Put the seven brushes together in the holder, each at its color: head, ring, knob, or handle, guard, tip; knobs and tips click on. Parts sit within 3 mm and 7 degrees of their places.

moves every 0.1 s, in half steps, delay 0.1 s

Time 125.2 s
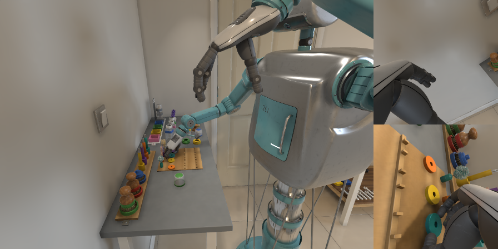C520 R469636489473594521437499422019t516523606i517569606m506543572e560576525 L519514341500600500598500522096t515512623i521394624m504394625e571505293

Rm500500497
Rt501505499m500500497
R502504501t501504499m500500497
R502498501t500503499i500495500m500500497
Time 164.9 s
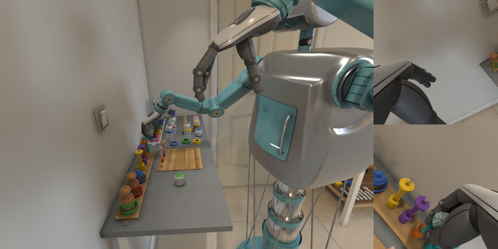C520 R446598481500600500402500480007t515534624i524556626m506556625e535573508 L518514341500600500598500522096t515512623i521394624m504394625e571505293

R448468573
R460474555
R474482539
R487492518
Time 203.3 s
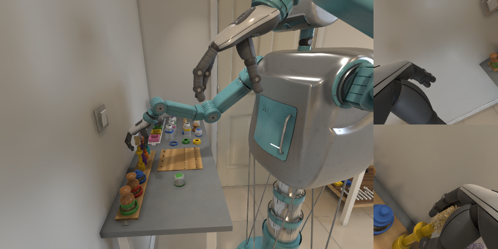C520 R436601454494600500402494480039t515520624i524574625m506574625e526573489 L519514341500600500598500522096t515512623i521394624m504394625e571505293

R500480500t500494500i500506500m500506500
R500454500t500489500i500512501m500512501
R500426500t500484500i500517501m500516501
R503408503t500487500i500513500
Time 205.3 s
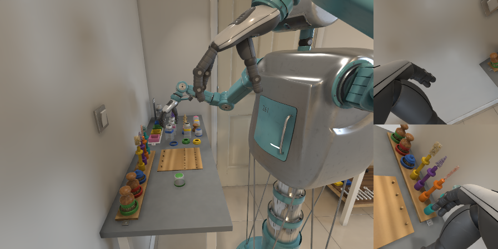C520 R469597514499600499419498441074t515502625i524592625m507591626e555570528 L519514341500600500598500522096t515512623i521394624m504394625e571505293

R505578561501488498500
R503584541502492499500
R502572520502494499500
R500550506
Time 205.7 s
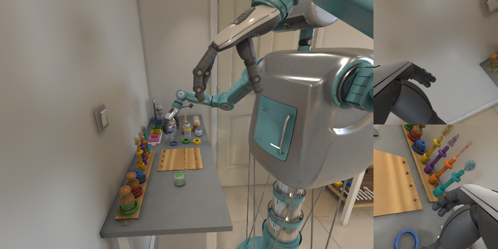C520 R470613526500600499424500435074t515502625i524592625m507591626e555570528 L518514341500600500598500522096t515512623i521394624m504394625e571505293

R500526500
hold
hold
hold
R500526500t500504500i500495500m500495500
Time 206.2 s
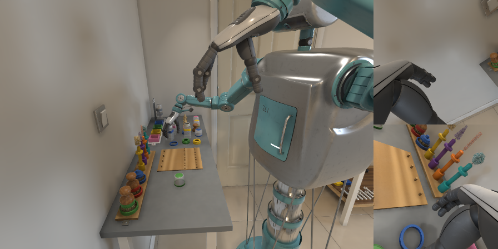C520 R470618526500600500425500434074t515502625i524592625m507591626e555572527 L519514341500600500598500522096t515512623i521394624m504394625e571505293

R500554500
R500566500t500504500i500495500
R500560500t500504500i500495500m500495500
R499544498t500504500i500495500m500495500
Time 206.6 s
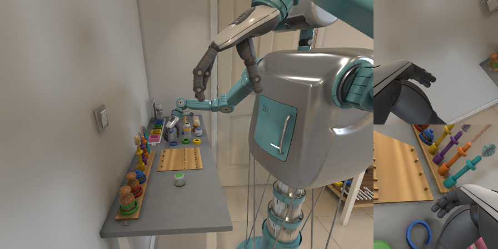C520 R471627526500600500425500434066t515505625i524587625m506586626e554573524 L518514341500600500598500522096t515512623i521394624m504394625e571505293

R500528500t500504500i500495500m500495500
R500512500t500504500i500495500m500494500
Rt500504500i500495500m500494500
Rt500504500i500495500
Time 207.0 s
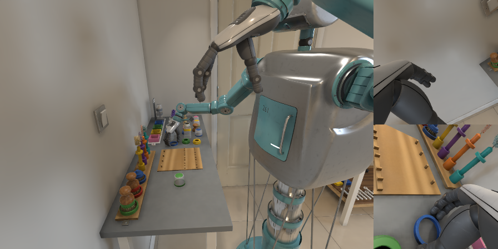C520 R470633526500600500425500434057t515510625i524581625m507581626e552575522 L519514341500600500598500522096t515512623i521394624m504394625e571505293

Rt500504500i500495500m500494500
Rt500504500i500495500m500494500
Rt500499500i499500500
Rt500503500i499499500m500499500
Rt500508499i499498499m500498499
Ri500497499
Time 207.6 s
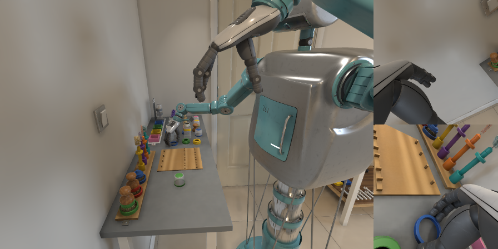C520 R470633526499600500425499434050t515511625i524577626m507576626e552575522 L519514341500600500598500522096t515512623i521394624m504394625e571505293

Ri500496499m500496499
hold
R501500502i500496500
R501496502t501506500
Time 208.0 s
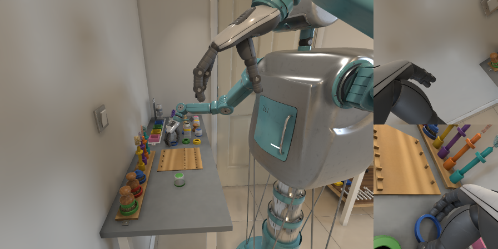C520 R470633526500600500425500434048t515513624i524576625m507577625e552575522 L519514341500600500598500522096t515512623i521394624m504394625e571505293

R500480500t501505500i500497500m500497500
R500460500
R501448481500502500500
R500446450500504500500
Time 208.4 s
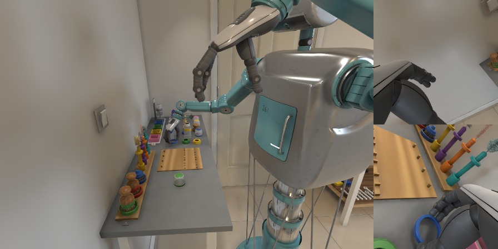C520 R470629526500600500425500434048t515513624i524576625m507576626e553574524 L518514341500600500598500522096t515512623i521394624m504394625e571505293

R498456420500504500500t500505500
R496472399500504500500
R496482391498506501500i499498500e507528467
R498484390498506501500e502530462
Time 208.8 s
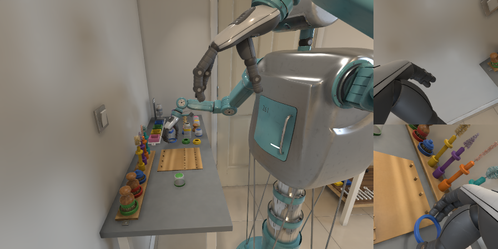C520 R470620508500600501423500437049t515512625i524576625m507576626e557576523 L519514341500600500598500522096t515512623i521394624m504394625e571505293

R498482390498506501500
R498484390498506501500i500498500
R496484391500506500500
R496484391500506500500
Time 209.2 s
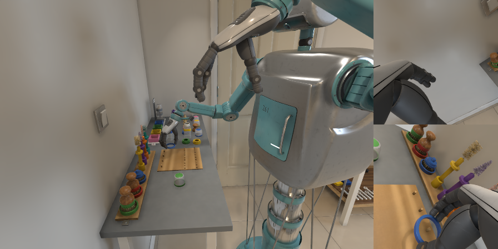C520 R470616485500600500420500441049t515512625i524576626m507576626e557582515 L519514341500600500598500522096t515512623i521394624m504394625e571505293

R496484391498506501500
R494484391498506501500
R488484393500506500500e468514430
R480484393500504500500e461510424
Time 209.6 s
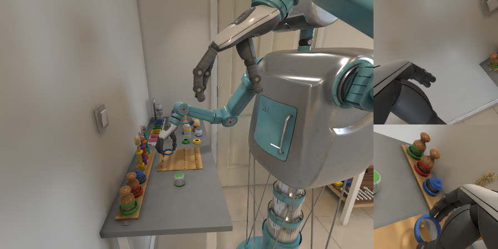C520 R469613462500600500417499444049t515512625i524576626m507576626e552586504 L519514341500600500598500522096t515512623i521394624m504394625e571505293

R470484396500504500500
R455484403500506500500
R436488421
R416492445498502501500
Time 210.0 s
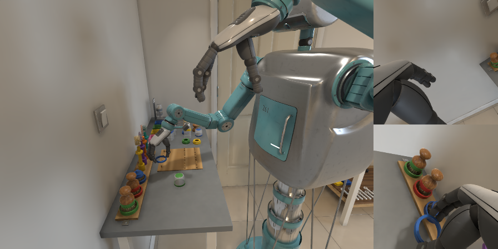C520 R461610441500600500415500448049t515512625i524576626m507576626e542586488 L519514341500600500598500522096t515512623i521394624m504394625e571505293

R403498467e424446461
R396504484501502502500e424434474
R413516496e439442482
R446526501e462462492
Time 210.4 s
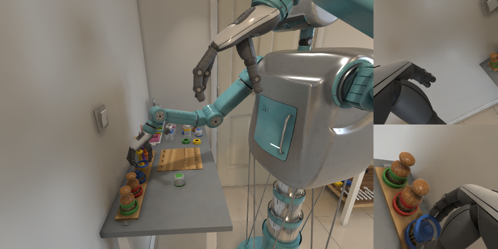C520 R441610434500600500414500448049t515513625i524576626m507576626e526575478 L518514341500600500598500522096t515512623i521394624m504394625e571505293

R476526503e484482501
R491514505e495494505
hold
R500502500
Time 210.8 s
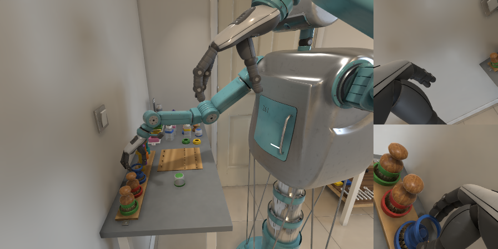C520 R436614434500600500414500449049t515513625i524576626m507576626e521570477 L519514341500600500598500522096t515512623i521394624m504394625e571505293

hold
hold
hold
R500510500498500501500
R500522500
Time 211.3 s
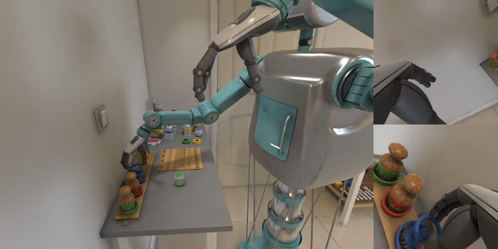C520 R436614434499600500414500449049t515513625i524576626m507576626e521570477 L519514341500600500598500522096t515512623i521394624m504394625e571505293

R500528500
R500528500
R500526500
R500522500
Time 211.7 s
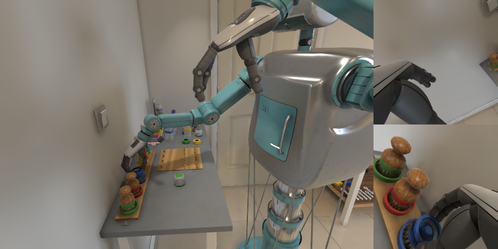C520 R436619434499600499414499449049t515513625i524576626m507576626e522570476 L519514341500600500598500522096t515512623i521394624m504394625e571505293

R500512500
R500504500
hold
hold
Rt500502500i500499500m500499500
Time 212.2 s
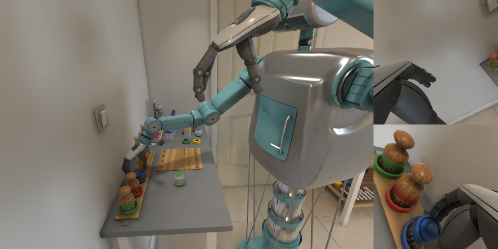C520 R436622434499600499414499449049t515513625i524576626m507576626e522571476 L519514341500600500598500522096t515512623i521394624m504394625e571505293

R500500500500498500500t500499500i500499500m500499500
Ri500501500m500501500
Rt500498500i500502500m500502500
Rt500498500i500503500m500503500
Rt500497500i500504500m500503500
Rt500496500i500508500m500508500
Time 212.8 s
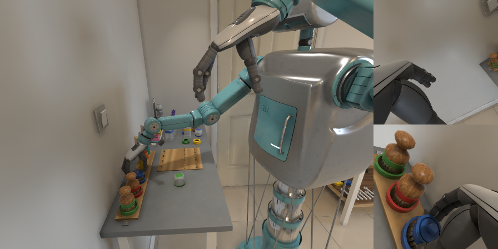C520 R436622434499600499415499448053t515510625i524578626m507578626e522571476 L519514341500600500598500522096t515512623i521394624m504394625e571505293

Rt500498500
Rm500505500
R500490500i500501500
R500472500t500501500
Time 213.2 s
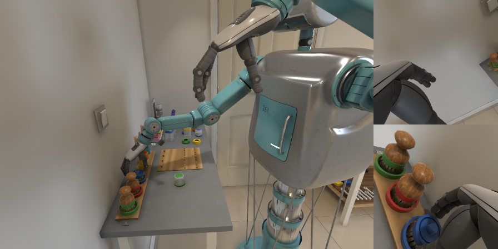C520 R436622434499600499415499448063t515508625i524585626m507585626e522571476 L519514341500600500598500522096t515512623i521394624m504394625e571505293

R506450492
R516434475
R525426457
R531426449e495494497
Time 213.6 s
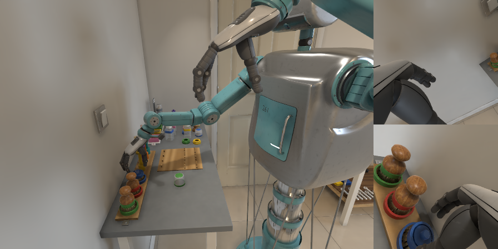C520 R437612432499600499415499448062t515508625i524585626m507586626e522571477 L518514342500600500598500522096t515512623i521394624m504394625e571505293

R529440454e490488503
R520458467
R511474480
hold
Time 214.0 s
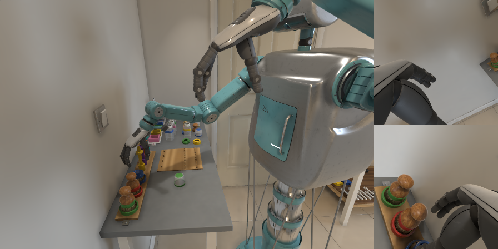C520 R443600423499600499415499448062t515508625i524585626m507586626e521569477 L519514341500600500598500522096t515512623i521394624m504394625e571505293

hold
R500500500
hold
B500499500
B498490500
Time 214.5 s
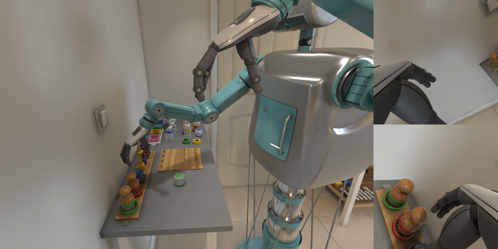C520 R444598422499600499415499448062t515508625i524585626m507586626e521569476 L519514341500600500598500522096t515512623i521394624m504394625e571505293

B495476500
B492462500
B490457500
B491462500
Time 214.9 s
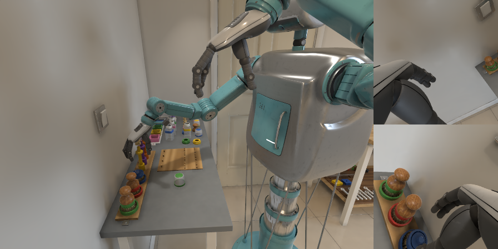C520 R443598434499600499415499448062t515508625i524585626m507586626e520569485 L518514353500600500598500522096t515512623i521394624m504394625e571505302

B495476499
hold
hold
hold
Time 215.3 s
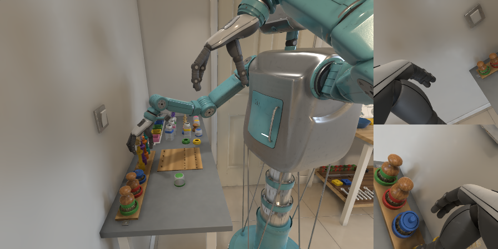C520 R443598444499600499415499448062t515508625i524585626m507586626e521569498 L518514363500600500598500521096t515512623i521394624m504394625e571505314

hold
hold
hold
hold
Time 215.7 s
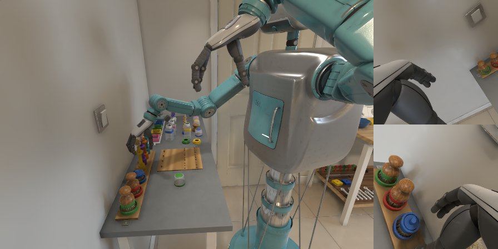C520 R443598443499600499415499448062t515508625i524585626m507586626e521569497 L518514363500600500598500521096t515512623i521394624m504394625e571505313

hold
hold
R500478500t500501500i500499500m500498500
R501454502t500502500
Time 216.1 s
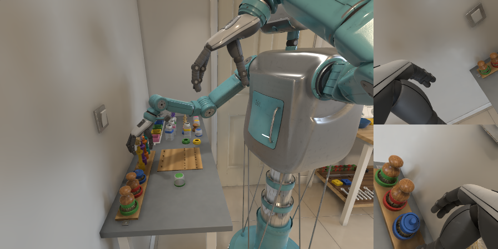C520 R444598443499600499415499448062t515508625i524585626m507586626e521569497 L518514362500600500598500521096t515512623i521394624m504394625e571505313

R508428514500498500500t500504500m500498499
R518420534500494500500t500501500
R532440562500490500500t500503500i500498500m500498500
R546470580500486500500t500499500i500499500m499500500
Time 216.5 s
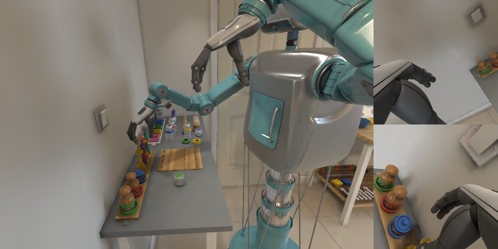C520 R446583448499600499416498446058t515511625i524584626m507583625e518566500 L518514362500600500598500521096t515512623i521394624m504394625e571505314

R554492593501484498500
R555500597501484498500m500501500
R555504597499484498500
R555504597499484498500
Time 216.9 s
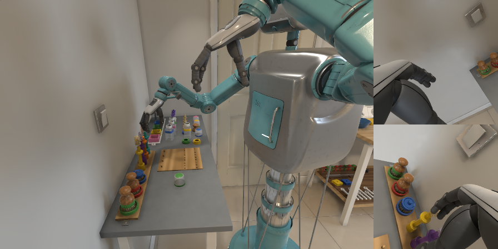C520 R457581467499600499423499437058t515510625i524583626m506583625e524569516 L518514362500600500598500521096t515512623i521394624m504394625e571505314

R555504597500484500500
R555504597502484499500
R555504597501484498500
R553504597499484498500
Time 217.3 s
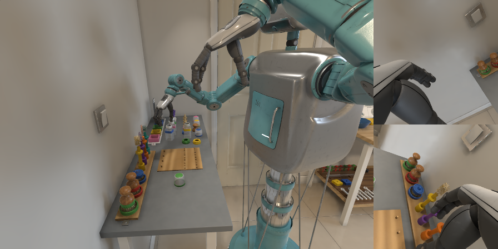C520 R468582487499600499431499428058t515510625i524583626m507583625e536571534 L518514362500600500598500521096t515512623i521394624m504394625e571505313

R553504597499484498500e563492561
R555504597501484498500e563490553
R554504595501484498500e563488546
R555504597500484500500e562488541
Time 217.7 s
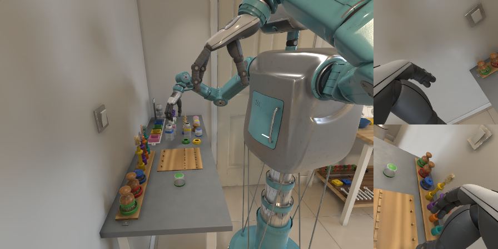C520 R480582507499600499440499420058t515510625i524583626m507583625e549569547 L518514362500600500598500521096t515512623i521394624m504394625e571505314

R553504597500484500500e559492533
R553504597501484498500e551492525
R553504597501484498500
R555504597501484498500e549480526
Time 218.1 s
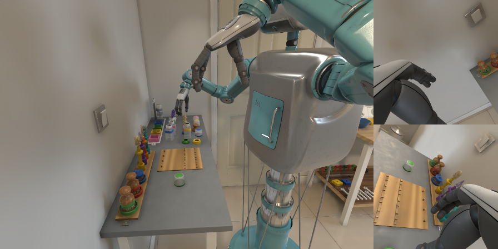C520 R491583528499600499449499414058t515510625i524583626m507583625e562567554 L518514362500600500598500521096t515512623i521394624m504394625e571505314

R555504597501484498500e551470531
R555504597502484499500e549460534
R553504597500484500500e545456533
R551504598502484499500e538448533
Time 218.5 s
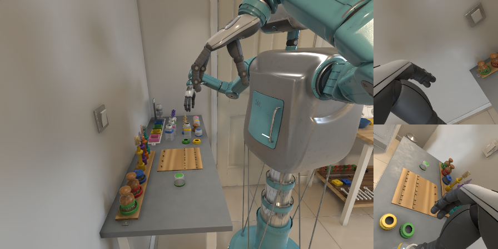C520 R502583548499600499460499408058t515510625i524583626m507583625e572562560 L518514362500600500598500521096t515512623i521394624m504394625e571505313

R549504598501484498500e527446530
R542504596501484498500e514444527
R519514588502486499500e490450522
R494530574502488499500
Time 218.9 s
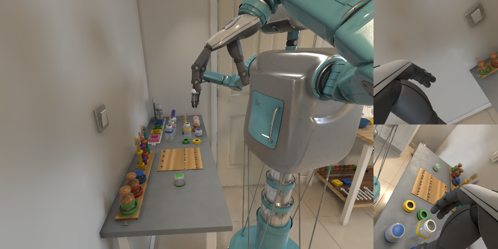C520 R511584568500600499471499404058t515510625i524583626m507583625e578551566 L518514362500600500598500521096t515512623i521394624m504394625e571505313

R484562546502492499500
R485592519
R489606505
R494602500
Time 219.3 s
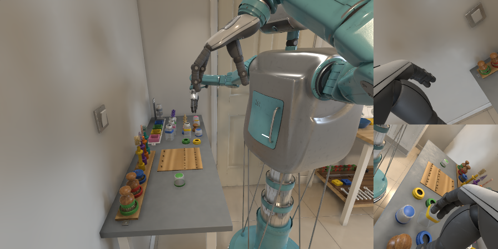C520 R509599577500600499476499403058t515510625i524583626m507583625e572547567 L518514362500600500598500521096t515512623i521394624m504394625e571505313

R498580499
R500554500
R500526500
R500508500
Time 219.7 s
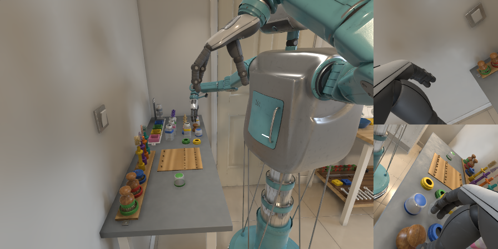C520 R508614577500600500476500403058t515510625i524583626m507583625e568552565 L518514362500600500598500521096t515512623i521394624m504394625e571505314

hold
hold
R500524500t500505500i500495500m500495500
R499548498
R499560498m500495500
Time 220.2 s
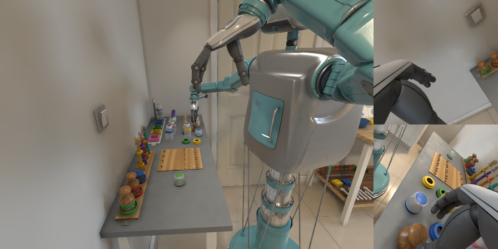C520 R508616577500600500476500403057t515511625i524583626m507583625e568553564 L518514362500600500598500521096t515512623i521394624m504394625e571505314

R500556500t500504500i500495500m500495500
R500540500t500504500i500495500m500495500
R500524500t500504500i500494500m500495500
R500510500t500504500i500494500m500495500
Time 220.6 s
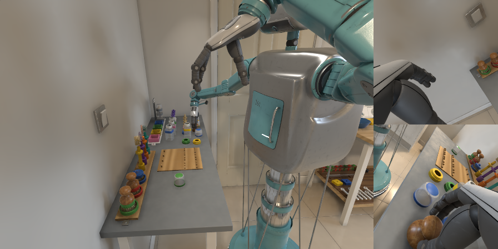C520 R508627576500600500476500403045t515516625i524576626m507576625e563558561 L518514362500600500598500521096t515512623i521394624m504394625e571505314

Rt500504500i500494500m500495500
Rt500505500i500494500m500495500
Rt500505500i500494500m500495500
Rt500505500i500494500m500495500
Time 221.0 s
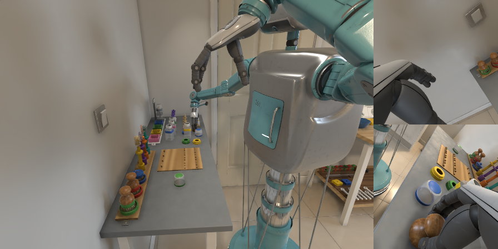C520 R508628576500600500476500403034t516521625i524569626m507570625e563558560 L518514362500600500598500521096t515512623i521394624m504394625e571505314

Rt500505500i500494500m500495500
Rt500506500i500493500m500495500
Rt500501500i500499500m500495500
Rt500505499i499497499m500499499
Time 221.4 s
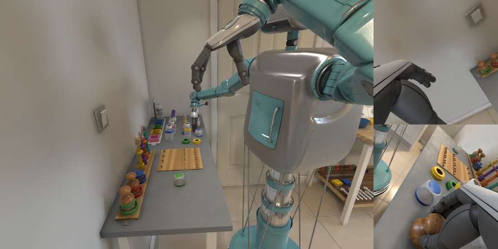C520 R508628576500600500476500403025t515525625i524564626m507565626e563558560 L518514362500600500598500521096t515512623i521394624m504394625e571505314

Rt501511497i499495498m500497498
Rt501516496i499492497m500495497
hold
Ri499493498m499494498
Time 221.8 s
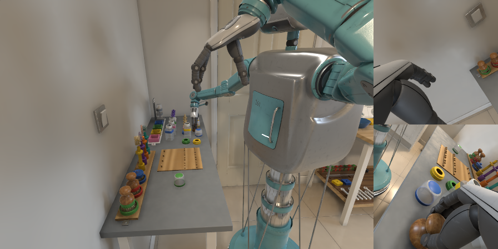C520 R508628576500600500476500403021t515527624i524562625m507564625e563558560 L518514362500600500598500521096t515512623i521394624m504394625e571505314

Rm499493498
hold
hold
hold
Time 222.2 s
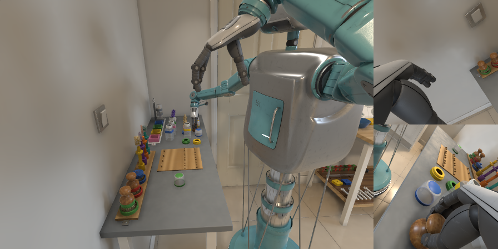C520 R508628576500600500476500403020t515527624i524561625m506564625e563558560 L518514362500600500598500521096t515512623i521394624m504394625e571505314

Re496510495
R500492500
R500472500
R500442500
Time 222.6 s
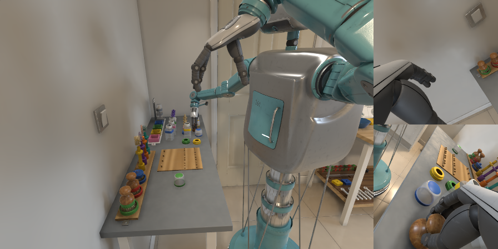C520 R508628576500600500476500403019t515528624i524561625m506563625e563559560 L518514362500600500598500521096t515512623i521394624m504394625e571505314

R500414500
R496398495
R492394488
R486398473500502500500
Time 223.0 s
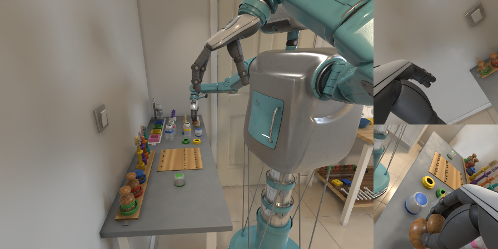C520 R508611576500600500476500403019t515528624i524561625m506563625e569554564 L518514362500600500598500521096t515512623i521394624m504394625e571505314

R478406459498506501500
R471418442498508501500
R462436426498510501500e499492502
R457452415499510502500e492494502
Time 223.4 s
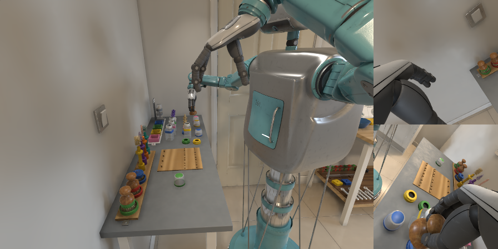C520 R504591568499600500472500404019t515528624i524561625m506563625e571551566 L518514362500600500598500521096t515512623i521394624m504394625e571505314

R453468409499510502500e487496499
R450478406499512502500e478504496
R450482404497512503500
R449484402497512503500
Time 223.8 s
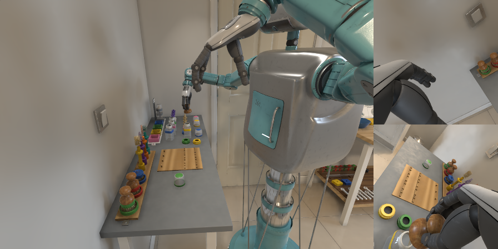C520 R494583549498600501465500406019t515528624i524561625m506563625e568550566 L518514362500600500598500521096t515512623i521394624m504394625e571505314

R450482404499512502500
R450484404499514504500
R448484405497514505500
R447484403497512505500e444488485
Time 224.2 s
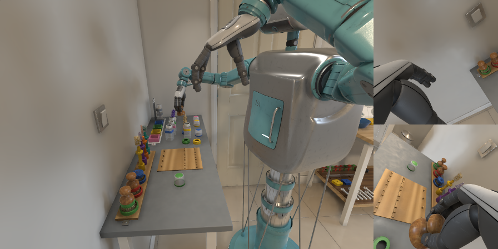C520 R484580528497600501457499410019t515528624i524561625m506563625e561545566 L518514362500600500598500521096t515512623i521394624m504394625e571505314

R448484405499512504500e435516471
R447484403499512502500
R447484403497512503500
R449482402497512505500
